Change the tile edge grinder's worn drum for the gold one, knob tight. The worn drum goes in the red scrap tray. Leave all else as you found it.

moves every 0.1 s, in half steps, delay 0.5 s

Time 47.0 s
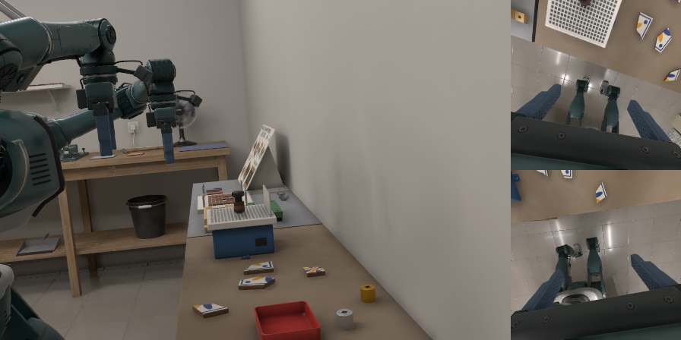C508 R426521500500600500519500402110e407479429 L441536575500600500521500402110e406498638

hold
B504498504
B514492515
B528485530
B541479544
B549475552
B552474555
B550475553
B543478547
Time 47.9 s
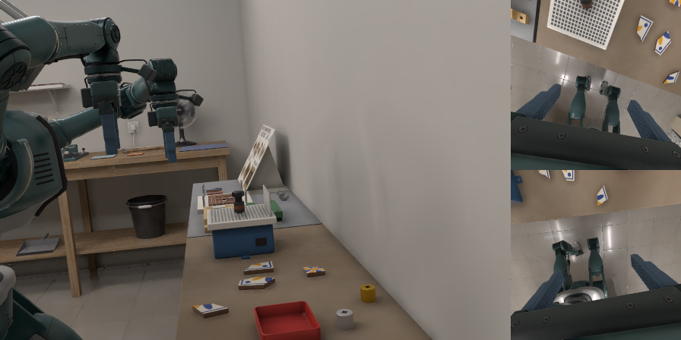C508 R432521502501600500523500403110e417479430 L445535577501600500525500403110e407498639

B532483536
B519490521
hold
hold
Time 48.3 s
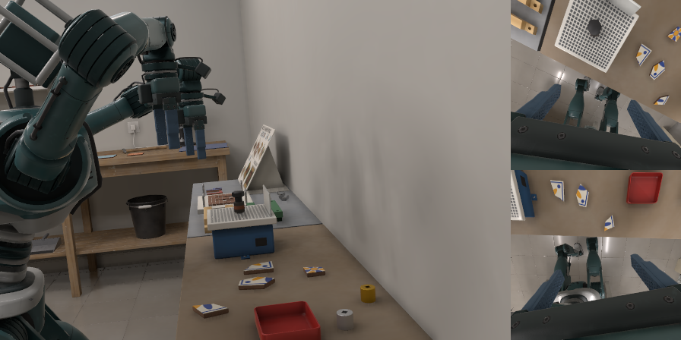C508 R460521510500600500538500407110e455479437 L461536586500600500539500408110e413498642

hold
hold
hold
hold
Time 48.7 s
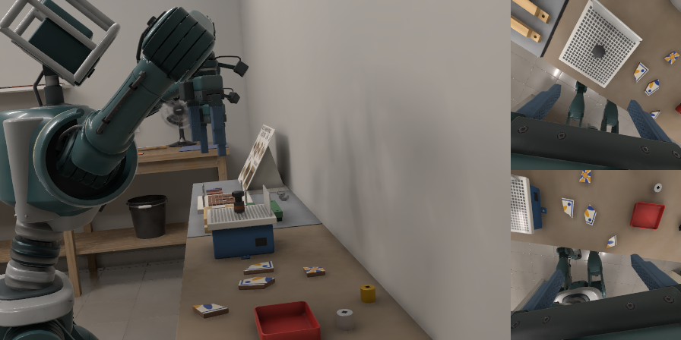C508 R472521516500600500544500410110e473479442 L468536592500600500546500411110e416498643

hold
R501504511500516500460 L482500511
R503512522500534500500 L461500523
R506520540500558500500 L432500539
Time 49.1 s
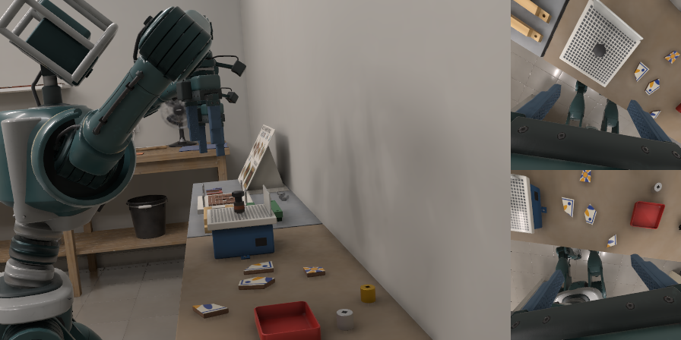C508 R471521515500600500544500410110e472479442 L467536592500600500546500411110e415498643

R508524551500576500500e499464546 L413500547
R508526558500588500500e495456553 L402498554
R508526559500590500500e494458557 L399498557
R508528559500590500500e508476559 L399498557499500502500
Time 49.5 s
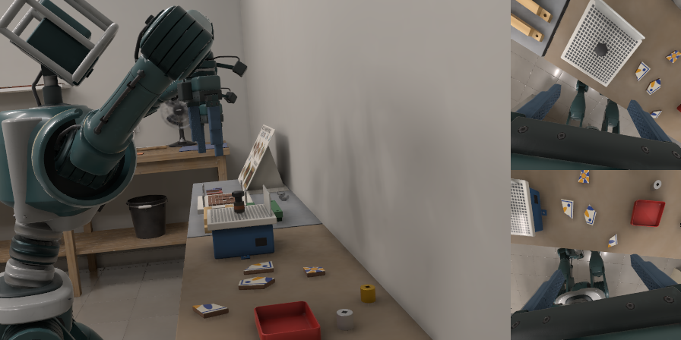C508 R472522518500600500534500406100e472478444 L463536594500600500546500411110e412499646

R510530558500592500500e511484561 L399500555
R510530558500592500500e504480563 L399500557
R508528558501590498500e493472565 L399498557
R508528559501590498500e490472568 L399498557
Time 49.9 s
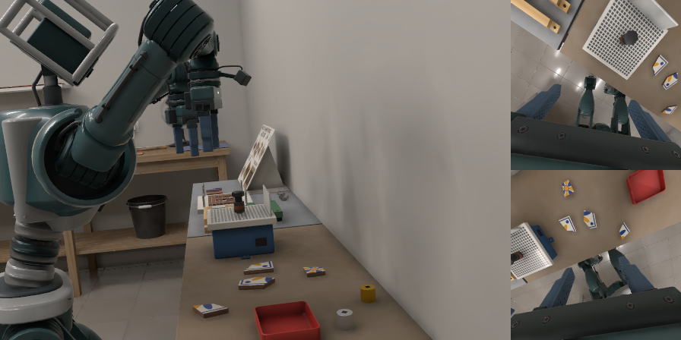C508 R474528529500600499475499403070e472470455 L444536604501600500546500411110e394502656

R509528560503592499500e501488566 L404498552
R510528558502592501500e504496565 L423500542
R508528558500590500500e492492567 L446500530
R508528558500590500500e489492570 L471500518
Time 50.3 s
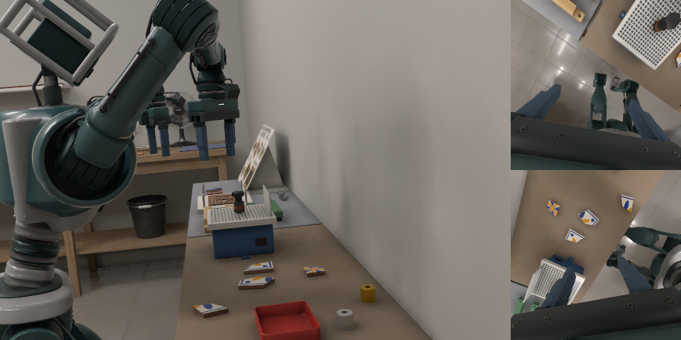C508 R476534541500600499421499439070e473466468 L423536616501600500546500411110e369507661

R509530560500590500500e497502566
R509530560500590500500e494504568
R510530558501592498500e495510566
R508528559501592498500e498514563
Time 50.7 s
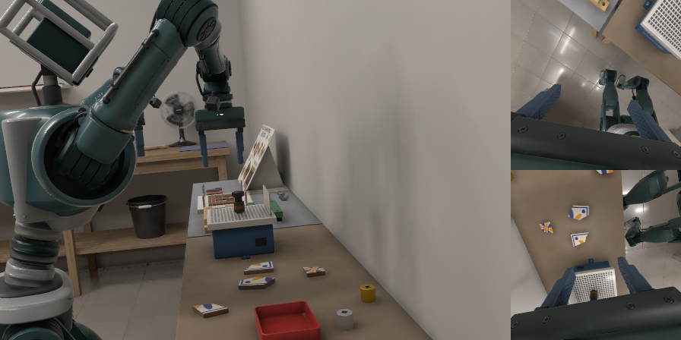C508 R478539554499600499400499501070e472463483 L407536625500600500546500411110e349514660

R508528558500590500500e506522559
R510528558500590500500e504526558
R510528558500590500500e502530558
R508528559501592498500e503534554
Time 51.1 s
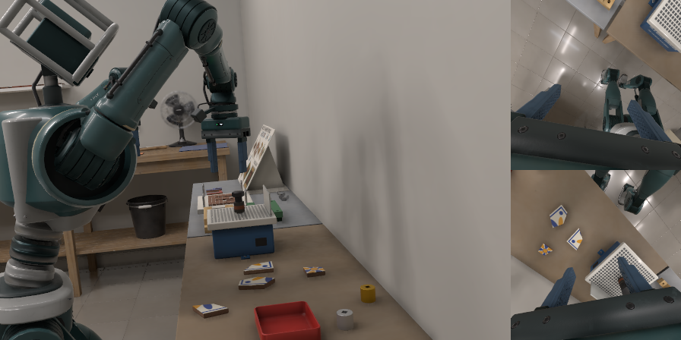C508 R480546566500600500421500562070e471464497 L405536626500600500546500411110e348515659

R508528559501592498500e502536556
R508528558500590500500e508544551
R510528558500590500500e509550549
R510528558500590500500e512558546
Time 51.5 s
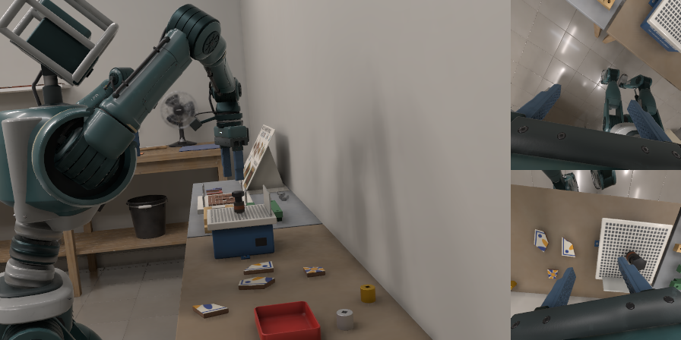C508 R482551578499600500475500597070e472469510 L405536626500600500546500411110e348515659

R509526556500586500500e513562542
R506522544500570500500e510552533
R504516531501548498500e500532525
R501508515501524498500
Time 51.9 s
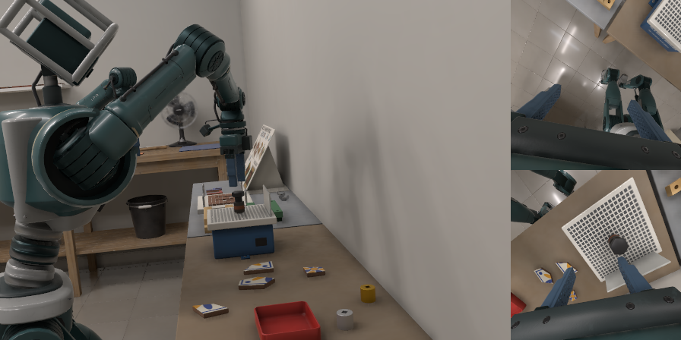C508 R484557591500600500540500592070e473479521 L405536626500600500546500411110e348515659

hold
R500500500502502501500
hold
hold
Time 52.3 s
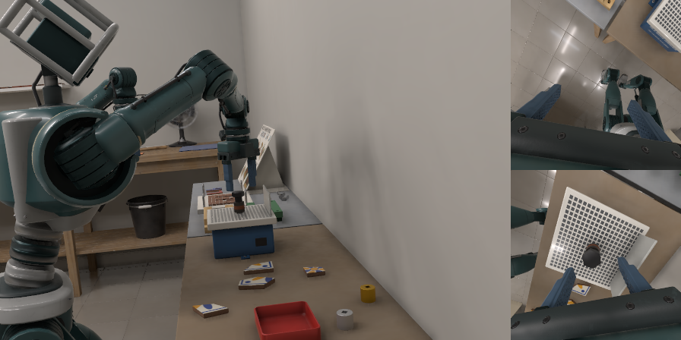C508 R485562600500600500579501561070e475489529 L405536626500600500546500411110e348514659

R492494497500500500478
R485492495498502499500
R485506495
R491524497
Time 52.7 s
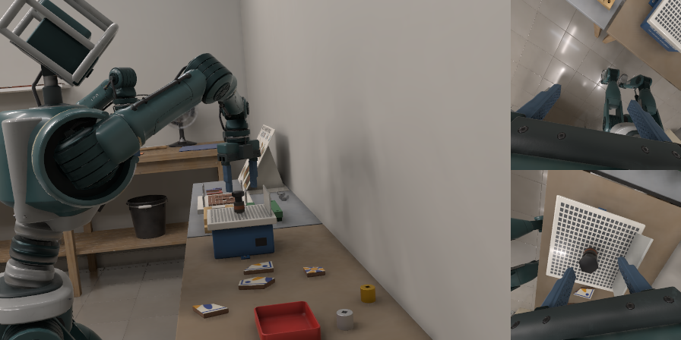C508 R485562601500600500582500558070e474489529 L405536626500600500546500411110e348515659

R498532499500500500500
R500528500
R500518500
hold
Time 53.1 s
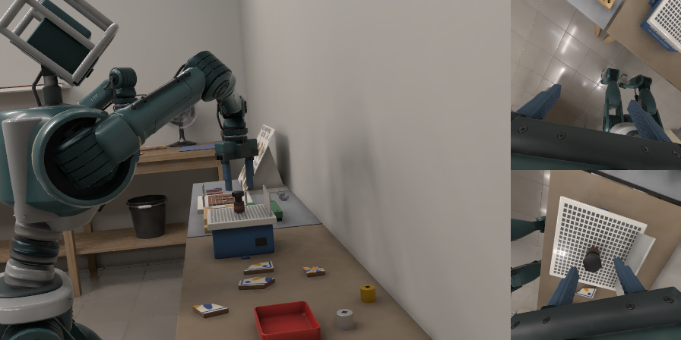C508 R483562600500600500582500557050e474488529 L405536626500600500546500411110e348515659

hold
R500498500500500500460
R500498500500500500460
R500500500500500500460
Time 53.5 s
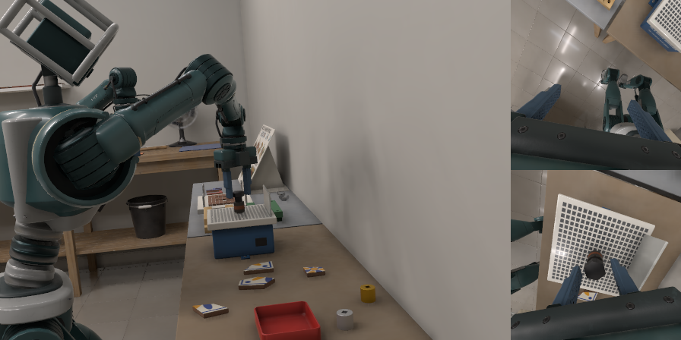C508 R483567600500600500582500557048e475490529 L405536626500600500546500411110e348515659

R500500500500500500462
hold
hold
hold
hold
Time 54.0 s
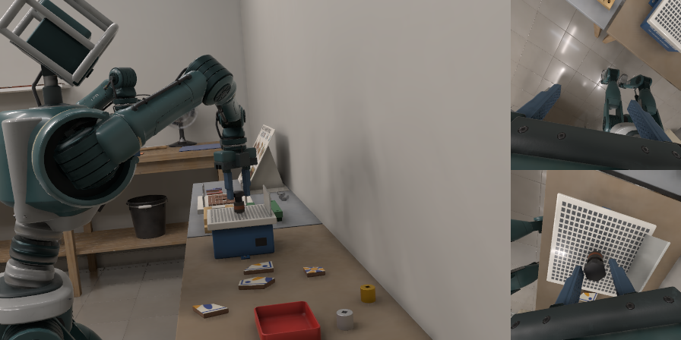C508 R483567600500600500582500557034e475490529 L405536626500600500546500411110e348515659

R502500501500492500500
R502500501500480500500
R502500501500466500500
R502500501502456501500
R502500501502444501500
R502500501502430501500
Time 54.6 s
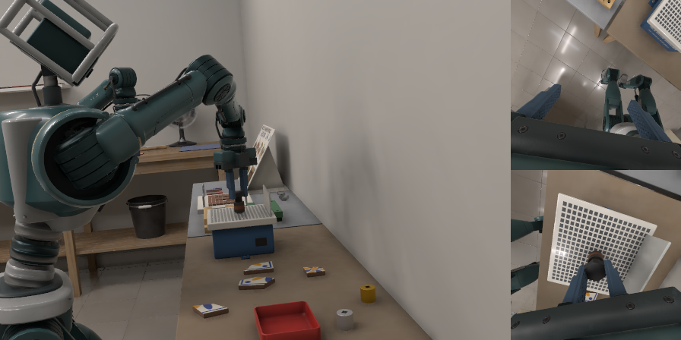C508 R483567600500600499582500557028e475490529 L405536626500600500546500411110e348515659

R502500501502408501500
R502500501502392501500
R500500500502384501500
R500500500502382501500
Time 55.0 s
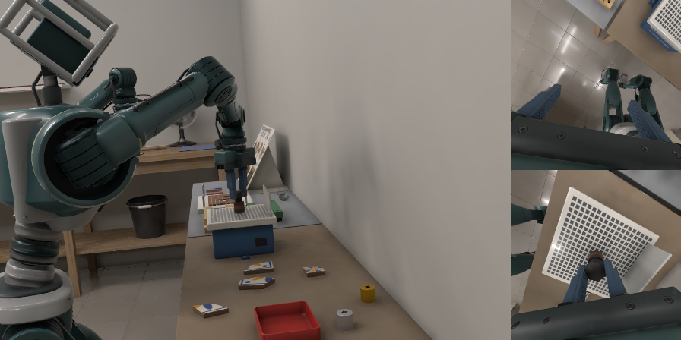C508 R483567600500600499565500576028e476492529 L405536626500600500546500411110e348515659

R500500500502380501500
R501500498502380501500
R501500498502380501500e510512495
R501500498502382501500
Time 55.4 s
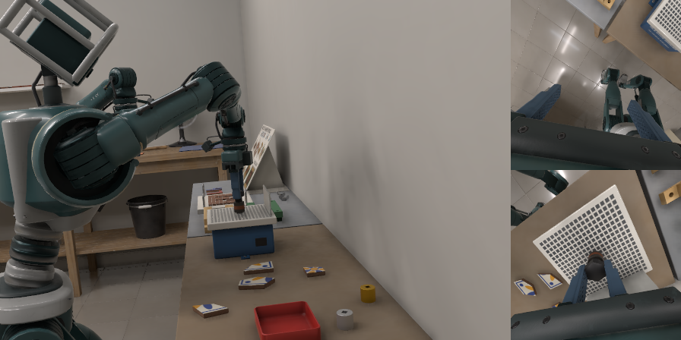C508 R483567600501600499502501600028e479496528 L405536626500600500546500411110e348515659

R501500498501382503500
R503500499501380503500
R503500499501380503500
R503500499499380502500
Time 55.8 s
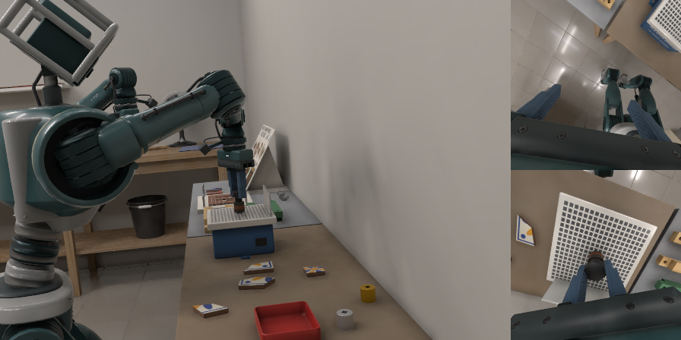C508 R483567600501600499425501566028e481499527 L405536626500600500546500411110e348514659

R503500499500382500500
R503500499500382500500
R503500499500382500500
R504500499500380500500
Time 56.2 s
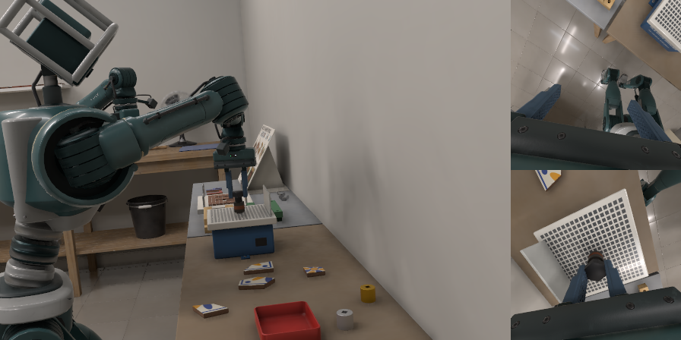C508 R482567600501600500401501487028e483503526 L405536626500600500546500411110e348514659

R504498499500380500500e503506499
R504498499500382500500
R504498499500382500500
R504498499500382500500
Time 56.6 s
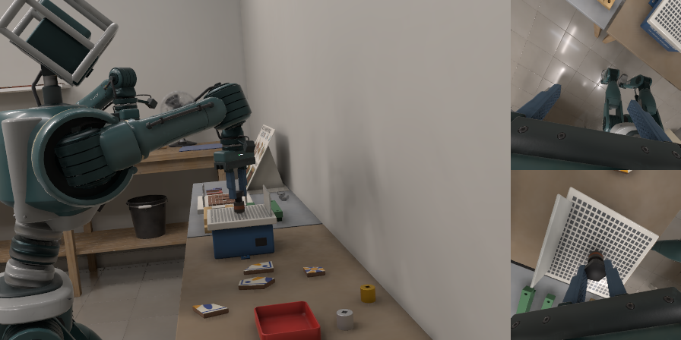C508 R482567600501600500445500416028e484506526 L405536626500600500546500411110e348514659

R504498499500382500500
R504498501500384500500
R504498501500394500500
R504498501500412500500
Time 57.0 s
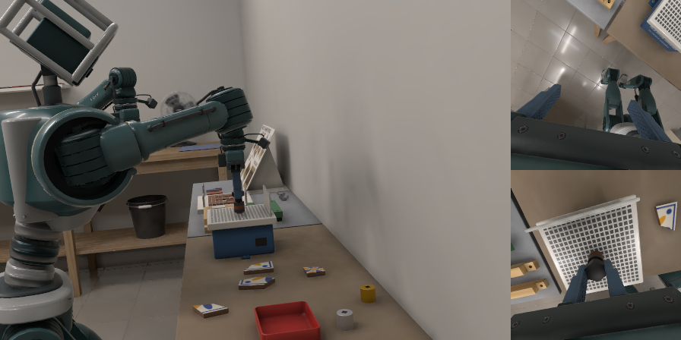C508 R482567600501600500527500404028e485508525 L405536626500600500546500411110e348514659

R504498501500442500500
R504498501500470500516
R504498501500488500500
hold
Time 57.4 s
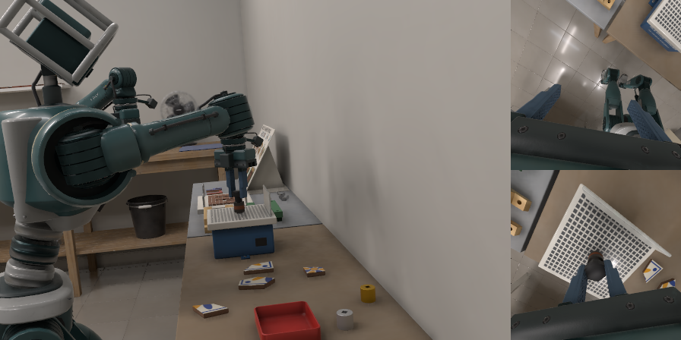C508 R482567600500600500590500456028e485510525 L405536626500600500546500411110e348514659

hold
hold
hold
hold
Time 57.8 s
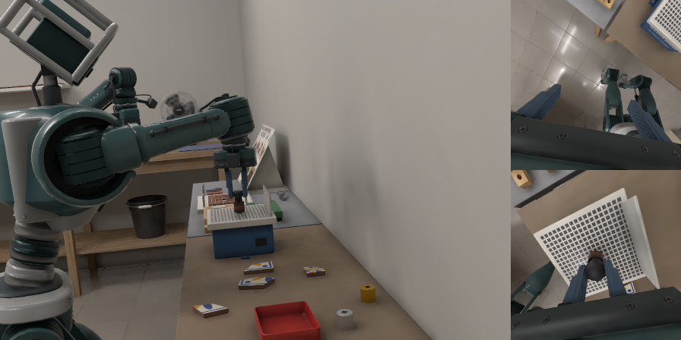C508 R483567600500600500600500492034e485511525 L405536626500600500546500411110e348514659

hold
hold
R498500499
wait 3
R498502499500542500500
R498502499500584500500
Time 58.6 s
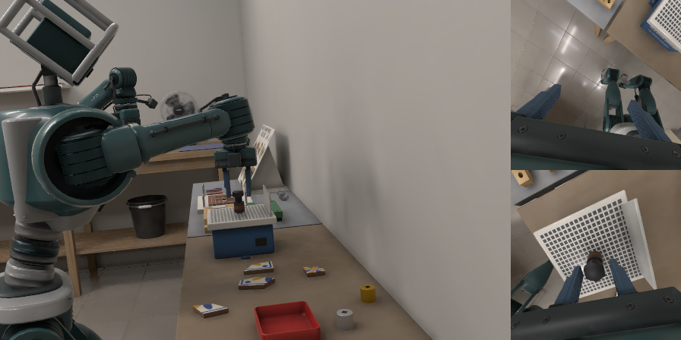C508 R483567600500600500600500492044e485511525 L405536626500600500546500411110e348514659

R498502499500610500500e498486499
R500500500500620500500
R500500500500624500500
R500500500500624500500
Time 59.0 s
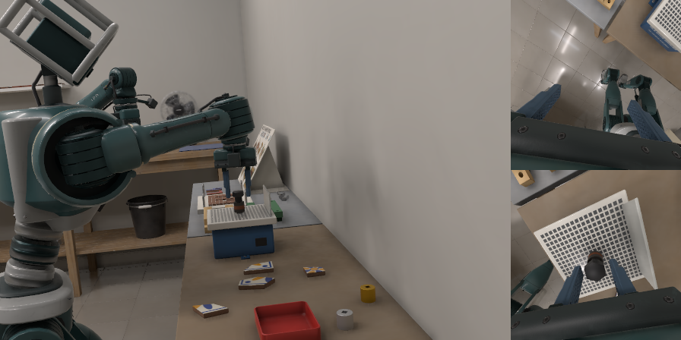C508 R483567600500600500598500482044e485511525 L405536626500600500546500411110e348514659

R500500500500624500500
R500500500500624500500
R500500500500624500500e496486501
R500498500500624500500
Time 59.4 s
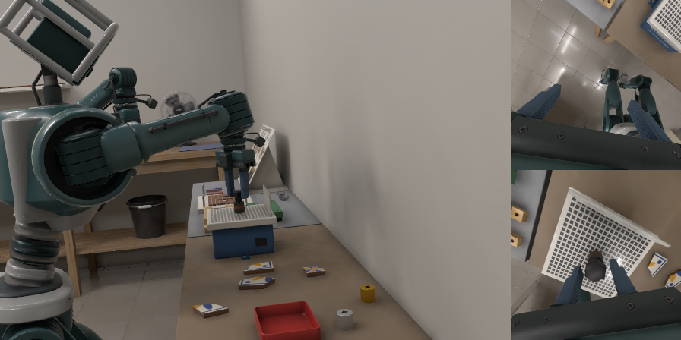C508 R482567600501600500553499415044e485508525 L405536626500600500546500411110e348514659

R500498500500626500500
R500500500500626500500e493482502
R500502500500624500500
R499500502500624500500
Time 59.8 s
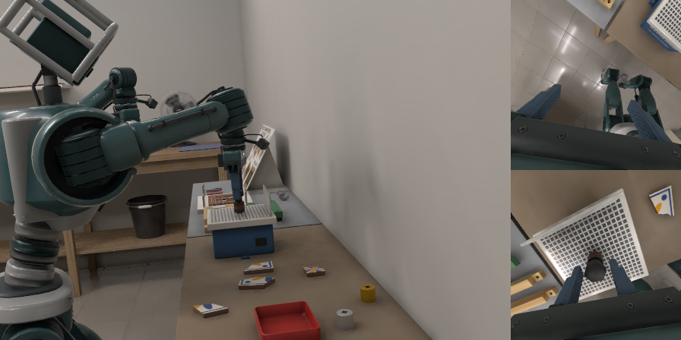C508 R482567600501600500467500406044e484506525 L405536626500600500546500411110e348514659

R500500500500624500500
R502500501500624500500
R500500500500624500500
R500498500500624500500e490478505
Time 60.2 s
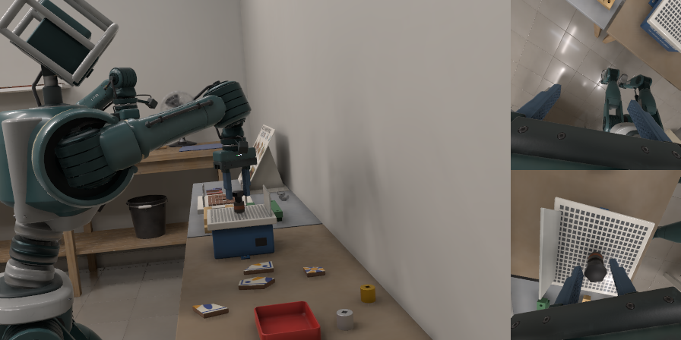C508 R482567600501600500405501468044e483503526 L405536626500600500546500411110e348515659

R500498500500624500500
R500500500500624500500
R500502500500624500500
R500500500500622500500
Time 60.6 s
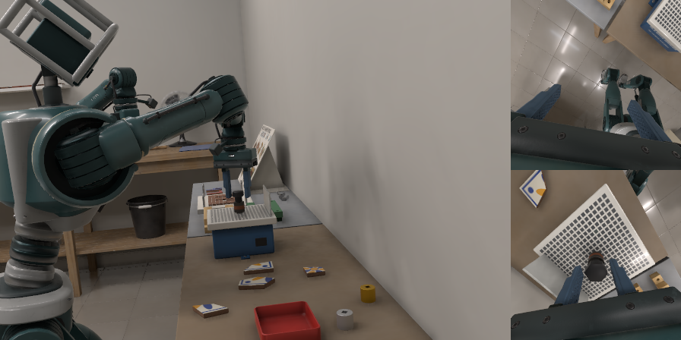C508 R483567600501600500416501554044e482500526 L405536626500600500546500411110e348515659

R500498500500616500500e483476507
R500500500500602500460
R500500500500564500460
R500500500500524500460
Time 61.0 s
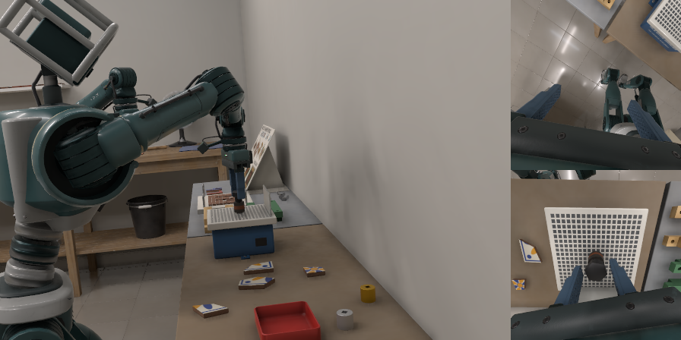C508 R483567600500600500489500599044e479496527 L405536626500600500546500411110e348514659

R500500500500504500467
hold
hold
hold
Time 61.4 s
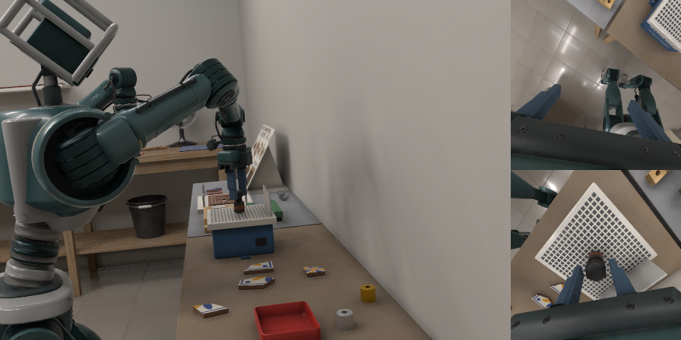C508 R483567600501600500555500583034e476492528 L405536626500600500546500411110e348515659

hold
R500500500500454500500
R500500500500410500500
R500500500500386500500
R500500500500380500500
R500500500500376500500
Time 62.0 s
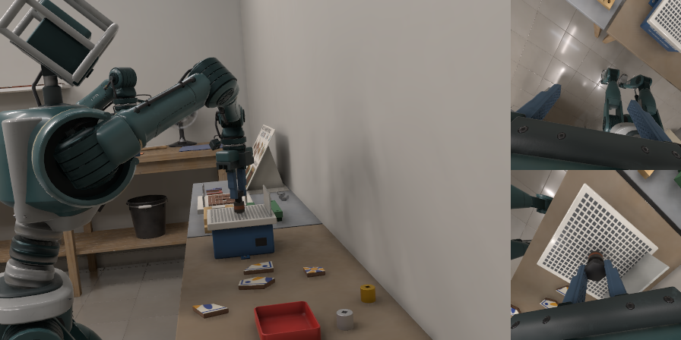C508 R483567600501600500557500582028e476492528 L405536626500600500546500411110e348515659

R498500499500376500500
R498500499500376500500
R499500497500376500500
R499500497500376500500e508514496
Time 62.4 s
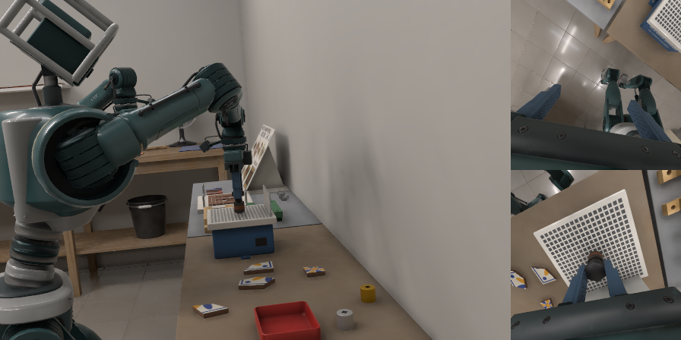C508 R483567600500600500486500599028e479496527 L405536626500600500546500411110e348515659

R501500498500376500500
R501500498502376501500
R501500498502376501500
R501500498502376501500
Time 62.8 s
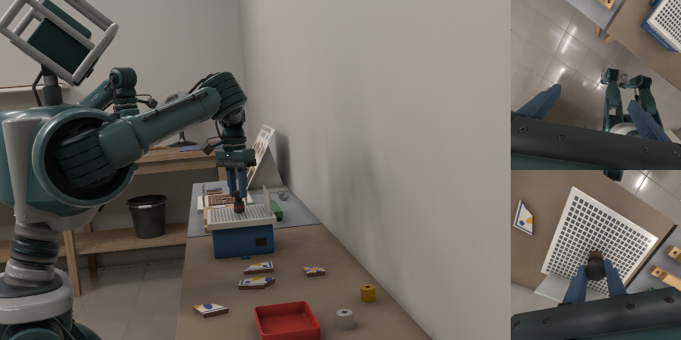C508 R483567600500600500414500551028e482500526 L405536626500600500546500411110e348515659

R501500498502376501500
R501500498502376501500e506508496
R501500498502376501500
R501500498502376501500
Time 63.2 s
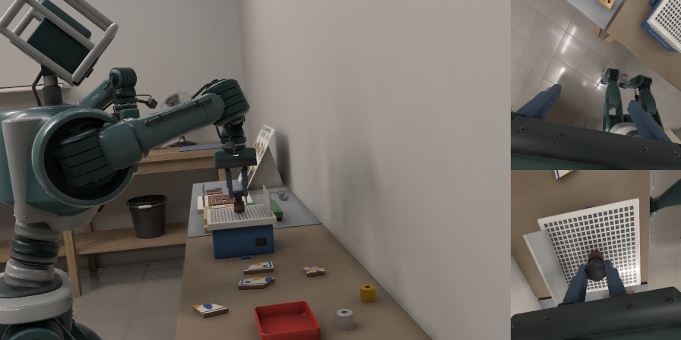C508 R482567600500600499406500465028e483504526 L405536626500600500546500411110e348515659

R501500498502376501500
R501500498502376501500
R501500498502376501500
R500500500502376501500
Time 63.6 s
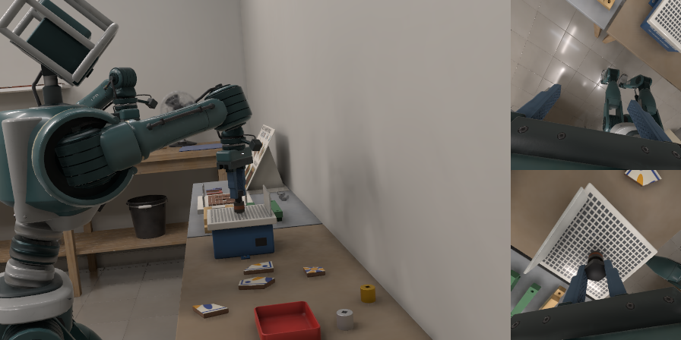C508 R482567600501600499469500405028e484506526 L405536626500600500546500411110e348514659

R500500500502380501500
R500500500502392501500
R500500500500408500500
R500500500500440500500
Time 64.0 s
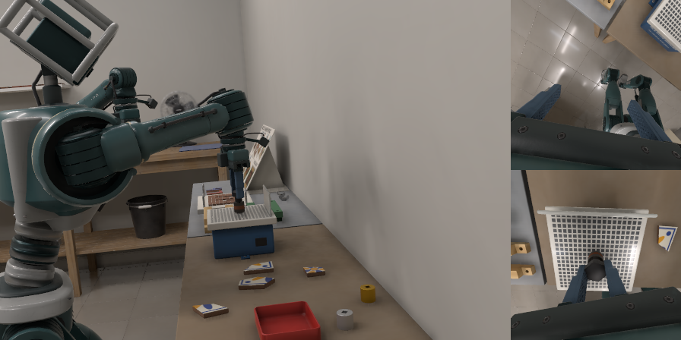C508 R482567600501600499554499416028e485509525 L405536626500600500546500411110e348514659

R500500500500468500516
hold
R500500500499496502500
hold
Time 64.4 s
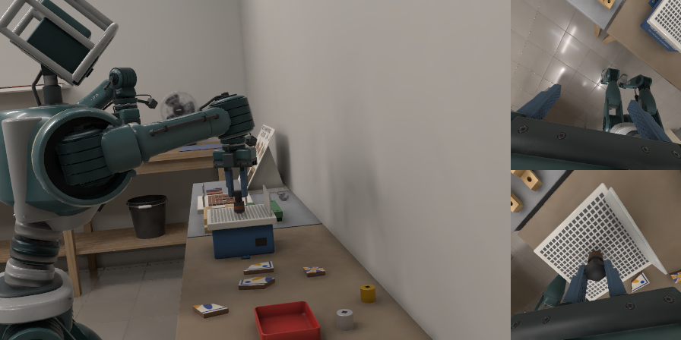C508 R482567600501600500598499478028e485511525 L405536626500600500546500411110e348514659

R498500499500506500500
R498500499500542500500
R500500500500582500500e499490497
R502500501500608500500
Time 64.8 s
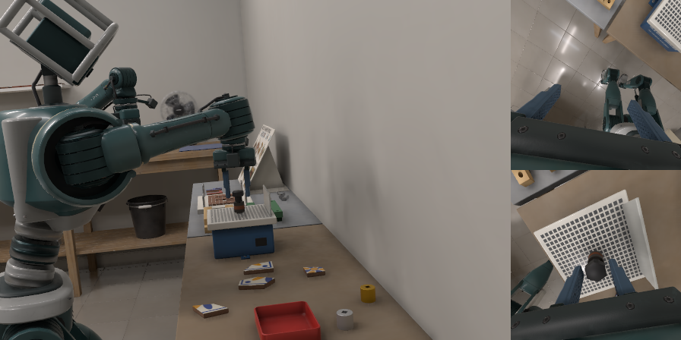C508 R482567600501600499600499493044e485511525 L405536626500600500546500411110e348514659

R500500500500618500500
R500500500500624500500
R500500500500624500500
R500500500500624500500e496484501
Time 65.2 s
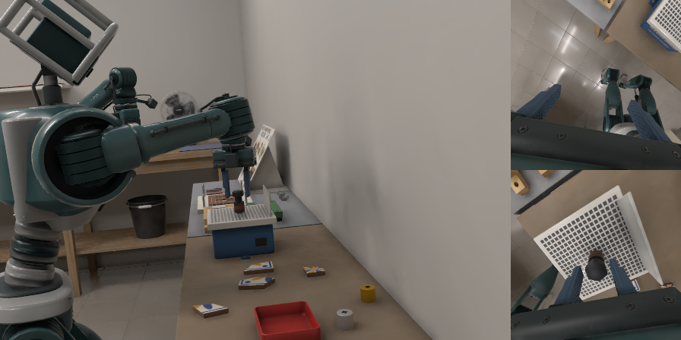C508 R482567600500600500593500464044e485510525 L405536626500600500546500411110e348514659

R500500500500624500500
R500500500500624500500
R500500500500626500500
R500500500500626500500
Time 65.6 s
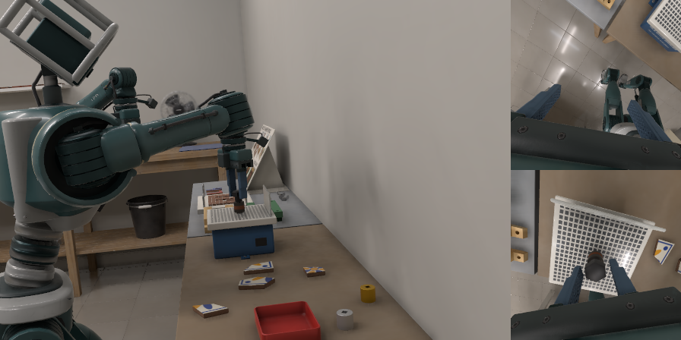C508 R482567600501600500533500406044e485509525 L405536626500600500546500411110e348514659

R500500500500624500500
R500500500500624500500e493480502
R500500500500624500500
R500500500500624500500
